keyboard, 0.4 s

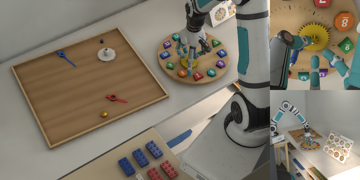R 240 1245 1151, 0 100 0, -92 0 40, 31, tips 0 -24 146, 104 -34 136, 14 19 146, -13 19 146, -106 -35 135. Base. Camera 1316, 1 79 61, 100 -2 0

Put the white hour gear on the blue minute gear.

> a81 r15 w12 e5 x2 thumb 0 -1 1 index 1 0 -1 middle 1 1 1 ring -1 1 1 little -1 0 0
